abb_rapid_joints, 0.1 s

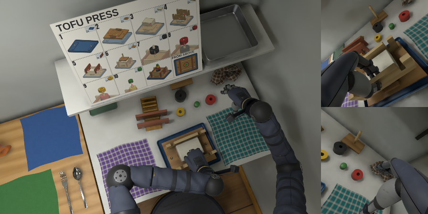R joints 31 38 -9 112 36 -96 21, 551 -311 175, 0 0 -100, 100 0 0, 96, tips 15 -12 123, 21 106 124, 4 106 125, -13 107 122, -28 104 102. L joints 81 -2 -100 114 45 -103 117, 380 -98 113, 0 0 -100, -100 -4 0, 7, tips 15 -33 124, 24 -56 125, 6 -54 125, -10 -43 56, -22 -42 51. Torso joints 695. Base. Camera 341 84 1180, 28 -11 -96, -33 -94 1
T_ROB_R: MoveAbsJ [30.9,37.7,-9.4,112.3,35.8,-96.3,20.7], vmax, fine, tool0;
T_ROB_R: g_MoveTo 96.0;
T_ROB_R: Set_thumb [14.9,-12.0,123.1];
T_ROB_R: Set_index [21.1,105.6,124.2];
T_ROB_R: Set_middle [3.9,106.3,125.3];
T_ROB_R: Set_ring [-12.6,106.7,121.6];
T_ROB_R: Set_little [-28.2,104.4,102.2];
T_ROB_L: MoveAbsJ [81.0,-1.5,-99.9,113.6,45.3,-102.8,116.6], vmax, fine, tool0;
T_ROB_L: g_MoveTo 7.3;
T_ROB_L: Set_thumb [15.1,-32.6,124.0];
T_ROB_L: Set_index [23.9,-55.6,125.2];
T_ROB_L: Set_middle [5.9,-54.3,125.2];
T_ROB_L: Set_ring [-10.1,-43.2,55.8];
T_ROB_L: Set_little [-22.1,-42.2,50.8];
Set_torso [694.6];
Set_base [0.0,0.0,0.0];

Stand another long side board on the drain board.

T_ROB_L: MoveAbsJ [81.3,-1.4,-100.1,113.4,45.2,-101.9,115.3], vmax, fine, tool0;
T_ROB_L: g_MoveTo 0.0;
T_ROB_L: Set_thumb [15.1,-45.9,120.1];
T_ROB_L: Set_index [22.3,-50.6,124.1];
T_ROB_L: Set_middle [5.4,-46.1,120.9];
T_ROB_L: Set_ring [-10.4,-42.5,55.9];
T_ROB_L: Set_little [-21.7,-42.3,50.9];
